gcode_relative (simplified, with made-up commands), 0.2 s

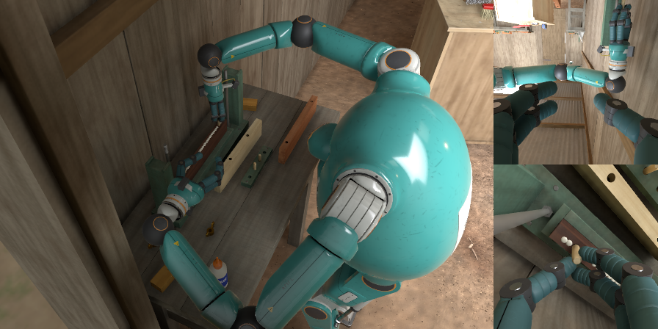R 553 -134 139, -4 1 -100, -70 71 3, 0, tips 0 -8 145, 12 11 147, -12 2 144. L 413 163 288, 0 -100 -2, 100 0 1, 38, tips 0 28 146, 12 -28 147, -12 -27 147. Base. Camera -11 824 1162, 28 -60 -75, -91 -42 0

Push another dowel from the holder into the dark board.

T1 G91 G1 X0.4 Y0.3 Z0.7 A0.0 B0.0 C0.0 S0.2
T1 M100 (thumb) 0.0 -4.5 0.3
T1 M100 (index) 0.0 6.2 1.2
T1 M100 (middle) 0.0 3.5 0.2
T2 G91 G1 X0.0 Y0.0 Z0.0 A0.0 B0.0 C0.0 S38.5
